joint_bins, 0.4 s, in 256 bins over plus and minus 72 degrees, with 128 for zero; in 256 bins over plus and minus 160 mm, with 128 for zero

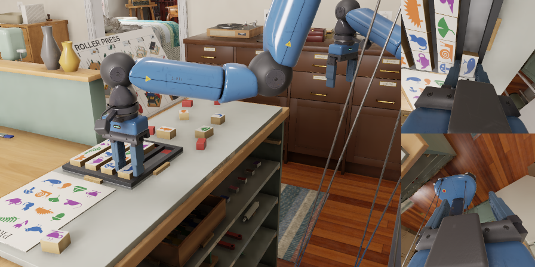R joints 0 -17 130 0 -113 0, 314 -215 106, 0 0 -100, 0 -100 0, 94. L joints 60 10 91 0 -101 -125, 291 579 48, 0 -1 -100, -91 -42 0, 39. Torso joints 793. Base. Camera -479 929 456, 76 -54 -37, -59 -81 -3

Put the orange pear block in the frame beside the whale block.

128 128 128 128 128 128 255 127 128 135 128 121 133 122 128 128 128 128
